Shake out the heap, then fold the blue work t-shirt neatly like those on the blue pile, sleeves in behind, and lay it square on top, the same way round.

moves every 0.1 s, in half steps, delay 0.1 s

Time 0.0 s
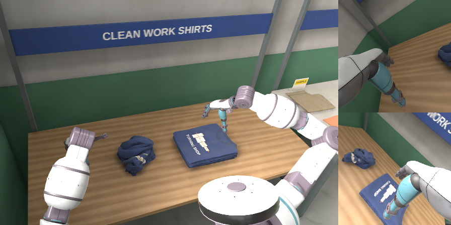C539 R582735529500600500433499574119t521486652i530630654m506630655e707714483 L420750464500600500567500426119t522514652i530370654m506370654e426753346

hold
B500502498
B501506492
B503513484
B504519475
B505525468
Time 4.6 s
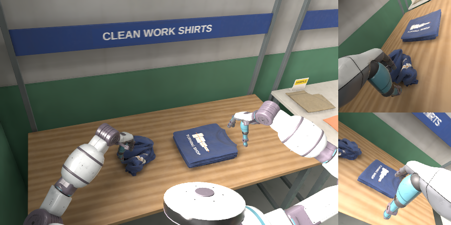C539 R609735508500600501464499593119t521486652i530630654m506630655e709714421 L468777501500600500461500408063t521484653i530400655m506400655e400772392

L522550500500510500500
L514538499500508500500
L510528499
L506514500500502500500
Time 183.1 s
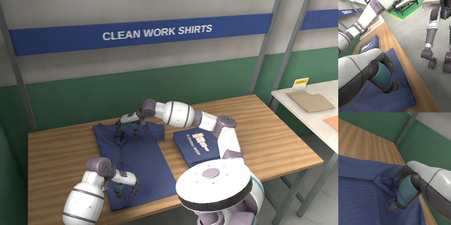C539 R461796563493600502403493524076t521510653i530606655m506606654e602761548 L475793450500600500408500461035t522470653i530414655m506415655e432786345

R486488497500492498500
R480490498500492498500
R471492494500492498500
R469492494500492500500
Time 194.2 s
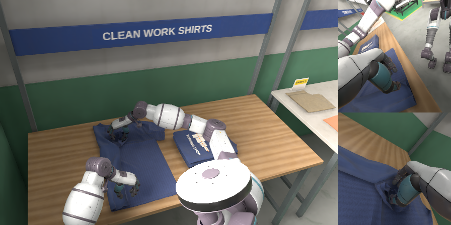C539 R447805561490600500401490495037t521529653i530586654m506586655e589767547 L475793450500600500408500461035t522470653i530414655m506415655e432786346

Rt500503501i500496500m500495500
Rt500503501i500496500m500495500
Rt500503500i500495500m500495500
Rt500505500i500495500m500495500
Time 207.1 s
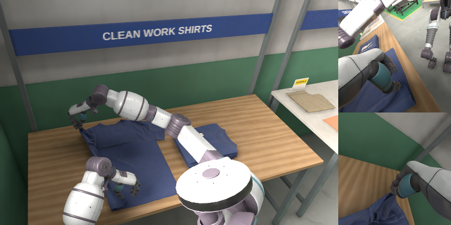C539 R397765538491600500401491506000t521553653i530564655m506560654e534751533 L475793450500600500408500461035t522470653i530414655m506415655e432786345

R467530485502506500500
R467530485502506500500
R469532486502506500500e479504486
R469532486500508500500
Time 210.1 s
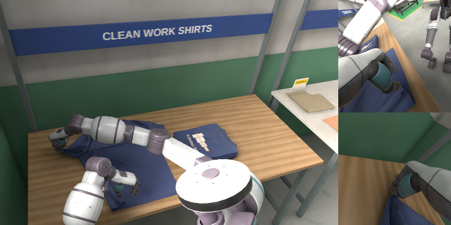C539 R368803528495600501405495530000t521553653i530564655m506560654e510762513 L475793450500600500408500461035t522470653i530414655m506415655e432786345

R479496512
R479498512502504500500
R481500514
R481504514
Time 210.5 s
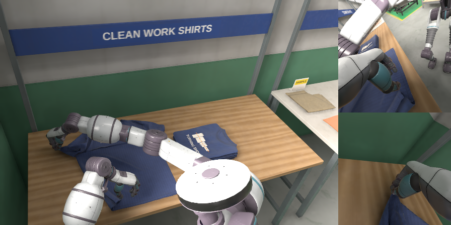C539 R364802531495600502406495533000t521553653i530564655m506560654e505760508 L475793450500600500408500461035t522470653i530414655m506415655e432786345

R481506512
R483506511
R487508509
R491508509
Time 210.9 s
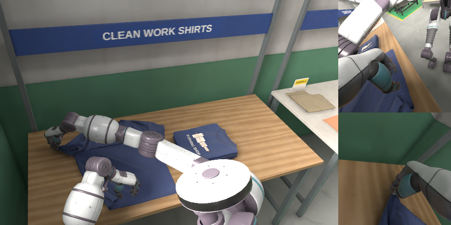C539 R360803533495600502406495533000t521553653i530564655m506560654e500757502 L475793450500600500408500461035t522470653i530414655m506415655e432786346

R492506505
hold
R498502500
hold
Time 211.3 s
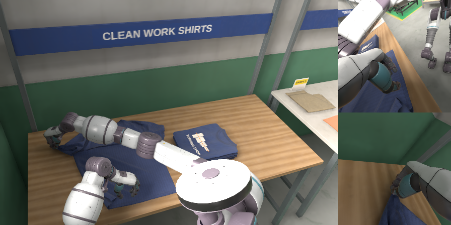C539 R359804534495600502406495533000t521553653i530564655m506560654e498757499 L475793450500600500408500461035t522470653i530414655m506415655e432786345

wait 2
R506502498
R512504495
R518506495
R516504495
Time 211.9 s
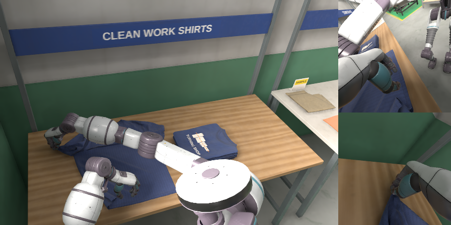C539 R361805533495600502406495533000t521553653i530564655m506560654e499758501 L475793450500600500408500461035t522470653i530414655m506415655e432786345

R510502495
hold
L500500500
hold
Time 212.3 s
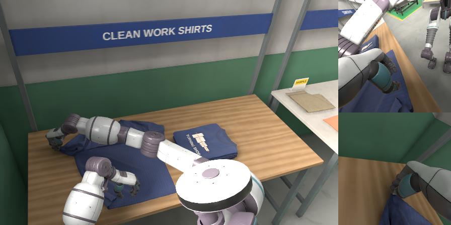C539 R362805533495600502406494533000t521553653i530564655m506560654e503760505 L475793450500600500408500461035t522470653i530414655m506415655e432786345

hold
hold
Rt503517492i499491496m501500498
Rt501492499i500509499m500517501
Rt500479501i500519501m500524502
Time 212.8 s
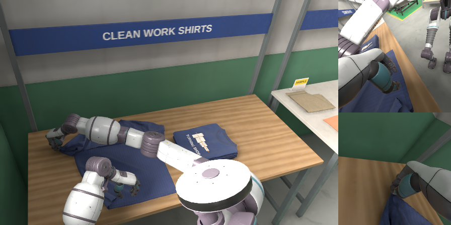C539 R362805533495600502406495533000t522554652i530565655m506561654e502760505 L475793450500600500408500461035t522470653i530414655m506415655e432786346

Rt501477502i501522500m500520501
Rt500480501i499517500m500515500
Rm500507499
Rt500496500
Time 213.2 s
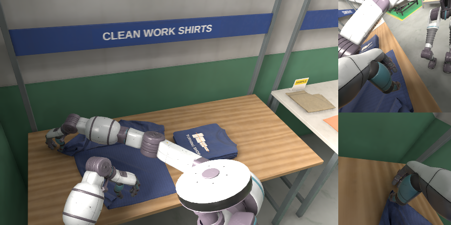C539 R362805533495600502406495533035t522530653i530586655m506586655e502760505 L475793450500600500408500461035t522470653i530414655m506415655e432786346

Rt500499500
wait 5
R500488500
R500474500500498500500e502480506
R502458502500496502500
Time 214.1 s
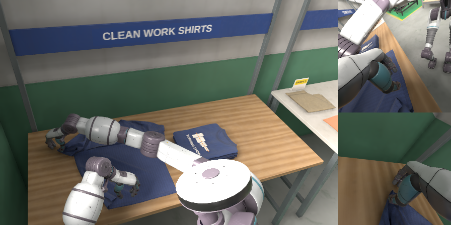C539 R362805533495600502406495533039t522528653i529588655m506588654e502760505 L475793450500600500408500461035t522470653i530414655m506415655e432786346

R504448504500494502500
R508450503498492502500
R508456503498488502500
R515462507500484502500
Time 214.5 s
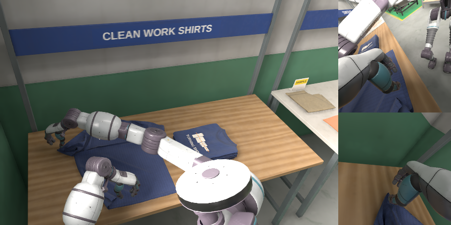C539 R363795533494600502404493529039t522528653i529588655m506588654e504755507 L475793450500600500408500461035t522470653i530414655m506415655e432786346

R519462509500482502500
R527464512500482500500
R533466513498482500500
R537470515498480500500
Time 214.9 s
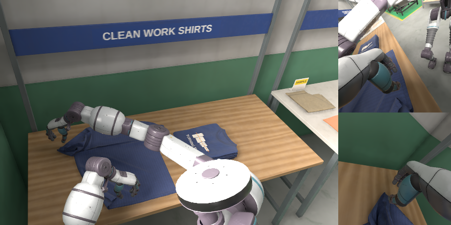C539 R367788534492600502402492517039t522528653i529588655m506588654e507754512 L475793450500600500408500461035t522470653i530414655m506415655e432786346

R542476519498482500500
R539482517500484500500
R537486515500486500500
R531490512498488500500
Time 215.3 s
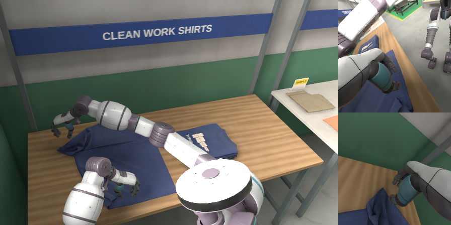C539 R375782538492600501400492505039t522528653i529588655m506588654e514754518 L475793450500600500408500461035t522470653i530414655m506415655e432786346

R523494508498492500500
R512500505
hold
hold
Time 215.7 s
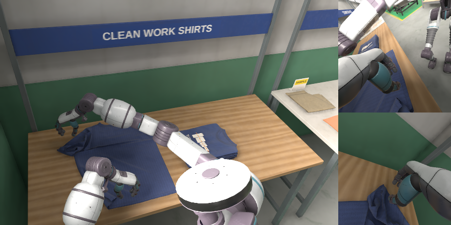C539 R380781539491600500400491499039t522528653i529588655m506588654e519755522 L476793450500600500408500461035t522470653i530414655m506415655e432786346

R504500498500506500500t500502500i500498500m500499500
R508502497500514498500t500503500e517494513
R514506497500522496500t500508498i500496499m500498499e521494516
R518506497500530496500t500501500i501500500m500500501e521500516
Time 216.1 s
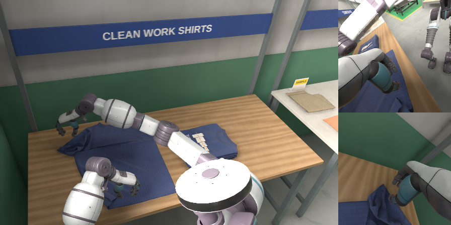C539 R381781539492600500400492503037t522530653i529587655m506587654e520755523 L475793450500600500408500461035t522470653i530414655m506415655e432786346

R519512492500532496500t500498500m500499500e519510515
R519516492500534494500i500501501e517508511
R518522495500534494500e513504509
R517522493500532494500
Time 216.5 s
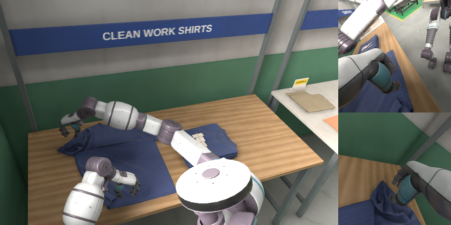C539 R385783538495600501403495525036t522530653i530586655m506586654e524756526 L475793450500600500408500461035t522470653i530414655m506415655e432786345

R517524493500532496500
R519526492500532496500
R520528494500534496500
R517530493500532496500
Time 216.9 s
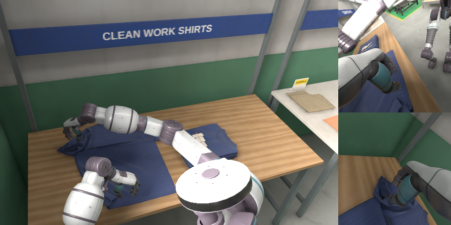C539 R389788536498600501412498547036t522530653i530586655m506586654e526758527 L475793450500600500408500461035t522470653i530414655m506415655e432786346

R513532493500528496500
R511534493500524498500
R510528495500520500500
R508522497500514500500e502504500
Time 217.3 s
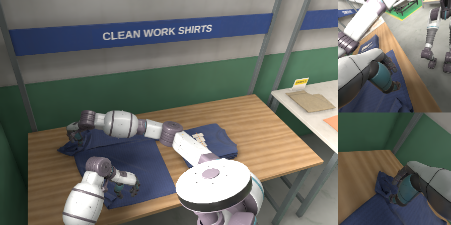C539 R392795535500600500423500564036t522530653i530586655m506586654e526760527 L475793450500600500408500461035t522470653i530414655m506415655e432786346

R504510500
hold
hold
hold
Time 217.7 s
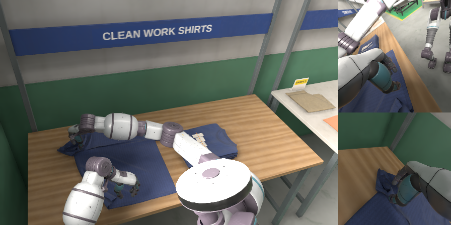C539 R393798535500600500428500569036t522530653i530586655m506586654e526761527 L475793450500600500408500461035t522470653i530414655m506415655e432786346

R500512498
R502526496500502498500
R504534496
R502530498
R502518500
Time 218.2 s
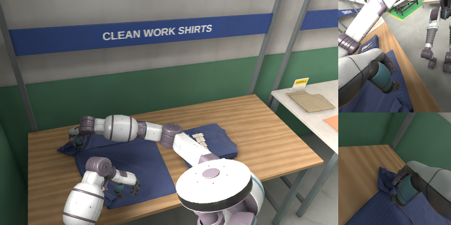C539 R393802534501600500428501570036t522530653i530586655m506586654e526763526 L475793450500600500408500461035t522470653i530414655m506415655e432786345

hold
R500500500
R500500500
Rt500501500i500497499m500499500
Rt500505500i500494499m500496500
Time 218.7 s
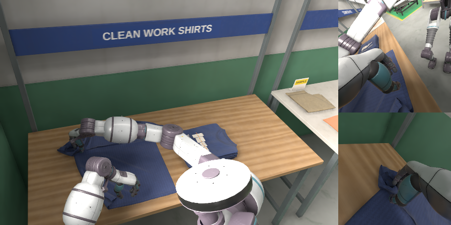C539 R393804534501600500428501570036t522530653i530586655m506586654e527764526 L475793450500600500408500461035t522470653i530414655m506415655e432786345

Ri500494500
Rm500496500
Rt500503500i500496500m500496500
Rt500503500i500495500m500496500
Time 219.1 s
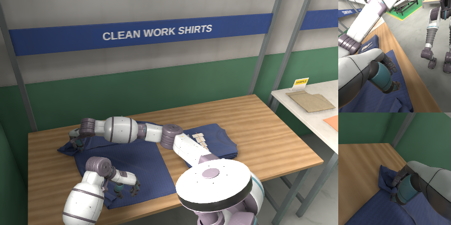C539 R393804534501600500428501570026t522534653i530580655m506582654e527764526 L475793450500600500408500461035t522470653i530414655m506415655e432786345

Rt500503500i500495500m500496500
Rt500504500i500495500m500496500
Rt500504500i500495500m500496500
Rt499504500i500495500m500496500
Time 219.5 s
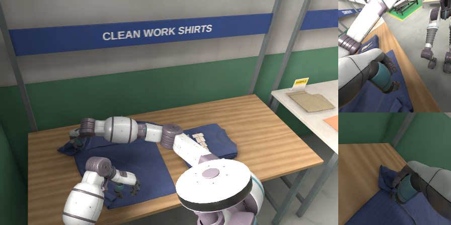C539 R393804534501600500428501570017t522538653i530574655m506577654e527764526 L475793450500600500408500461035t522470653i530414655m506415655e432786345

Rt499504500i500495500m500495500
Rt500504500i500494500m500495500
Rt500504500i500494500m500495500
Rt500505500i500494499m500495500
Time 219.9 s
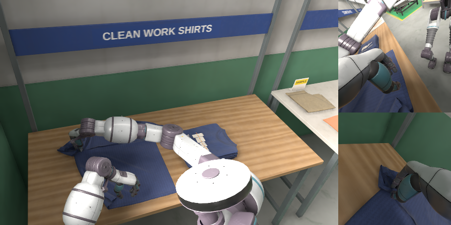C539 R393804534501600500428501570007t521542653i530568655m506571654e527764526 L475793450500600500408500461035t522470653i530414655m506415655e432786345

Rt500505500i500493499m500495500
Rt500506500m500495500
Rt500507500m500495500
Rt500503499i500496499m500495500
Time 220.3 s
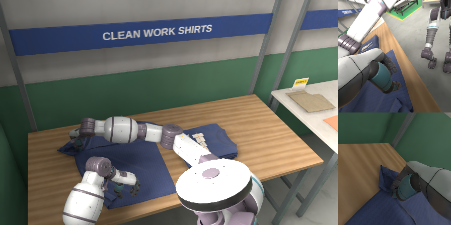C539 R393804534501600500428501570000t521544654i530564655m506565655e527764526 L475793450500600500408500461035t522470653i530414655m506415655e432786345

Rt501511497i500492497m500498499
Rt503523492i499484494m500495497
Rt504533487i498478490m501492495
Rt505535485i498476489m501491495
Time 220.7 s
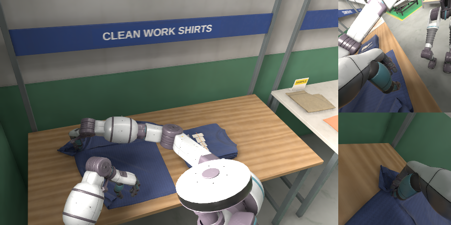C539 R393804534501600500428501570000t520546654i530564655m506562654e527764526 L475793450500600500408500461035t522470653i530414655m506415655e432786345

hold
hold
hold
Rt506533486
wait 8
R496492498
R488484495
R479478490500500502500
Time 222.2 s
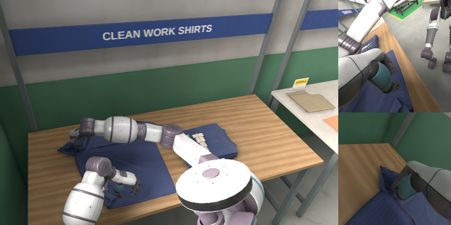C539 R393803534501600500428501570000t519547654i530564655m506562654e526764526 L475793450500600500408500461035t522470653i530414655m506415655e432786345

R473480484
R468486478
R466492475
R466496473e466488475
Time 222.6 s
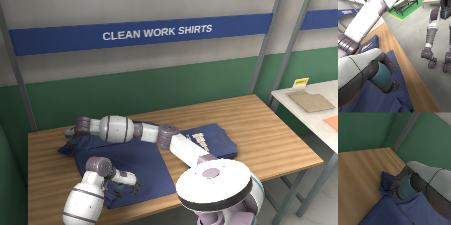C539 R387800531500600500428500570000t519547654i530564655m506562654e521762523 L475793450500600500408500461035t522470653i530414655m506415655e432786346

R466496471e466486475
R466498471
R466502473
R470506476
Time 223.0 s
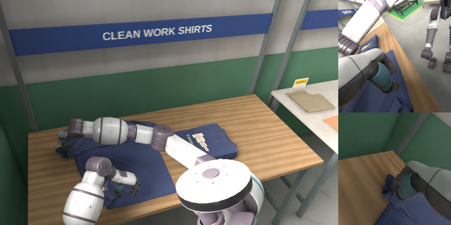C539 R380799525500600500428500570000t519547654i530564655m506562654e514760517 L475793450500600500408500461035t522470653i530414655m506415655e432786346

R474508480
R481508485
R487506489
R494502494
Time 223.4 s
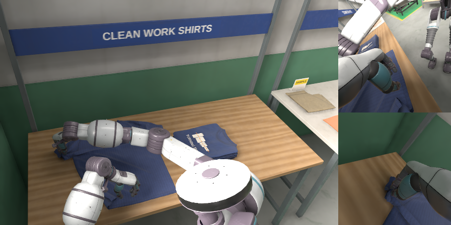C539 R375800521500600500428500570000t519547654i530564655m506562654e509760512 L475793450500600500408500461035t522470653i530414655m506415655e432786346

hold
hold
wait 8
R494518502
R493532507
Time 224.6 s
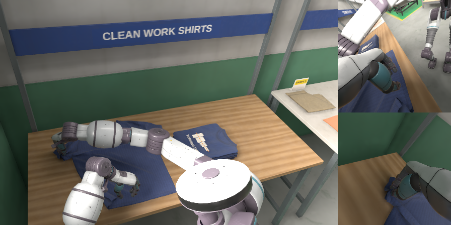C539 R374801521500600500428500570000t519547654i530564655m506562654e508760512 L475793450500600500408500461035t522470653i530414655m506415655e432786345

R494528504
hold
hold
R500498500
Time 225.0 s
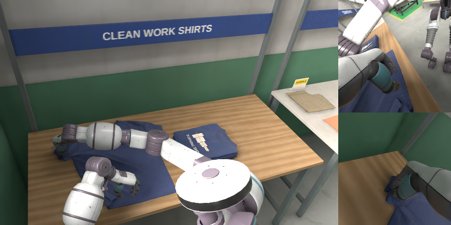C539 R373805522500600500428500570000t519547654i530564655m506562654e508762510 L475793450500600500408500461035t522470653i530414655m506415655e432786346

hold
R498502500
Rt505531487i498478490m500493496
Rt504517493i499492496m500502498
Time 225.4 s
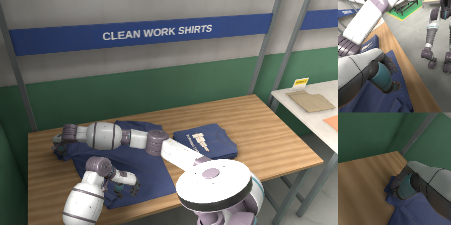C539 R373805522500600500428500570000t519547654i530564655m506562654e508762510 L475793450500600500408500461035t522470653i530414655m506415655e432786345

Rt502496498i499510499m500513500
Rt502486500i499517500m501515500
Rt502482501i499519501m500518502
Ri500513500
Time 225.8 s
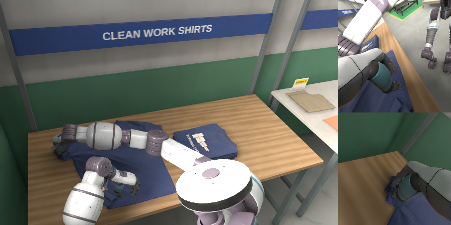C539 R373805522500600500428500570007t521545652i530572654m506572653e508762510 L475793450500600500408500461035t522470653i530414655m506415655e432786345

Rt500495500i500504499m500506501
hold
Rt500501500i500499500
hold
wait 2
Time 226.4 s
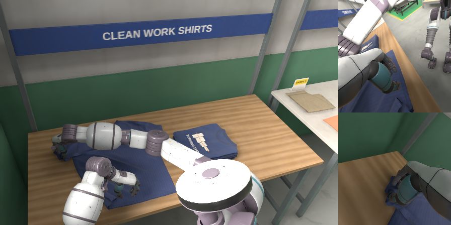C539 R373805522500600500428500570030t521533653i530583655m506583655e508762510 L475793450500600500408500461035t522470653i530414655m506415655e432786346

R500498500
R500492500
R500484500
R496474502
R494474504
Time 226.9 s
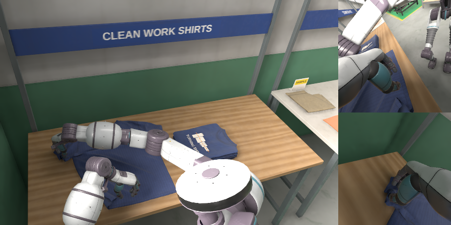C539 R373803522500600500428500570030t521533653i530583655m506583655e508761510 L475793450500600500408500461035t522470653i530414655m506415655e432786346

R496484502
hold
hold
hold
hold
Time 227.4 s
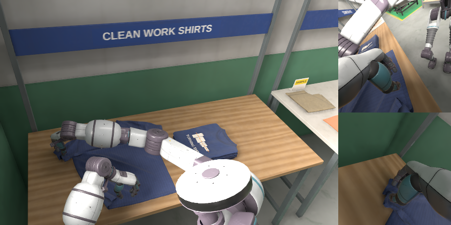C539 R372800522500600500428500570030t521533653i530583655m506583655e507760510 L475793450500600500408500461035t522470653i530414655m506415655e432786345

R498494500500492500500 L494500500500498500500t500497500i500503500m500503500
R496488502500482500500e507490509 L486500503500496500500t500496499i500502499m500502499
R492482505500474500500e507486509 L478500504500492500500t501487497i500508498m500504498
R490480505500468500500 L472500506500490500500t500498500i500502500m500502500
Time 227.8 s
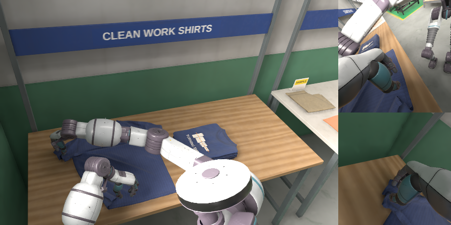C539 R372799522500600500423500564030t521533653i530583655m506583655e507759511 L474793450500600500409500459029t522467653i530417654m506417654e432786345

R490482505500464502500 L470500504500488500500t500495499i500503500m500502500
R493488507500462502500 L470502504500488500500t501490497i500507498m500504499
R493494507500464500500 L472502504500488502500t500501500i500499500m500500501
R492498505498464500500 L472502506500488502500t499506502i500497501
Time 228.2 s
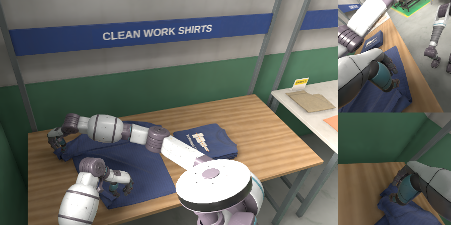C539 R370795523500600501409499542030t521533653i530583655m506583655e508758512 L468793451500600499412500452014t523457651i530424653m506421653e432785343

R490500503498464500500 L472502504502488500500
R492502505500462500500 L472502502502490500500m500499500
R490500503500462500500 L474504502500490500500
R492502503498464500500 L474506502500488500500
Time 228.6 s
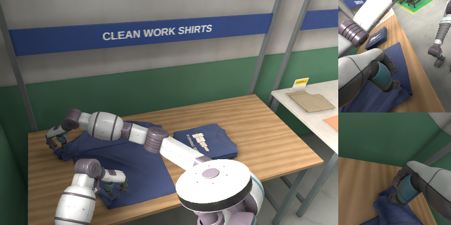C539 R368795524500600501401500517030t521533653i530583655m506583655e507758510 L462794452500600500416500445026t521465653i530419654m506419655e431785341

R492502505498464500500 L476510504500488500500
R492504505500464500500 L476512502500488500500
R494504502500468500500 L480512502500490500500
R496504502500472500500 L482512501500492502500
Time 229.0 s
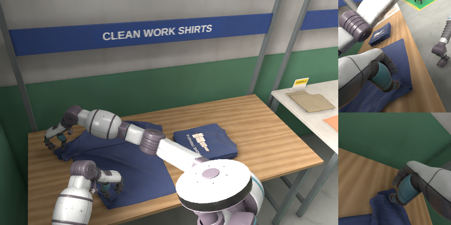C539 R367796525500600500400500491030t521533653i530583655m506583655e502756505 L457796453500600500422500438026t521465653i530419654m506419655e432786339

R496502502500478500500 L488510501500494502500
R496500500500486500500 L492506501500496500500
R498500500500494500500
hold
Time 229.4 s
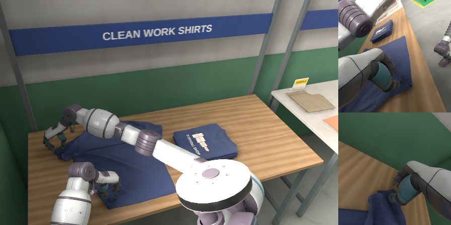C539 R366796525500600500403500477030t521533653i530583655m506583655e497752499 L455797453500600500424500435026t521465653i530419654m506419655e432786338

hold
hold
L500502500
hold
L500502500
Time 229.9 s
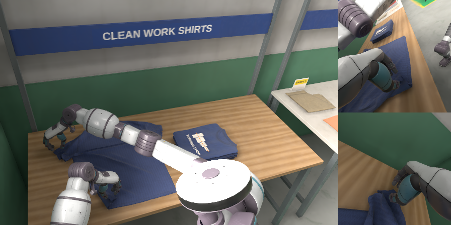C539 R366796525500600500403500477030t521533653i530583655m506583655e496752498 L455798453500600500424500435026t521465653i530419654m506419655e432787337

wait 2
R496512500 L498510498500498500500
R490522499 L496518494
R490528495500502498500 L496524494502498500500
R492526495 L496522496
